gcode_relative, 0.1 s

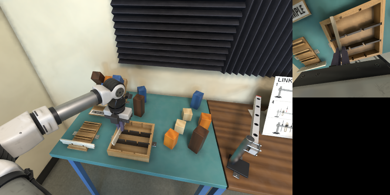R 692 26 90, 0 0 -100, -44 -90 0, 5. Base. Camera 254 -15 611, 77 -14 -63, -18 -98 0

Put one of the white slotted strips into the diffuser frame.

G91 G1 X-1.9 Y-5.3 Z-6.6 A0.1 B0.1 C0.9 S0.4
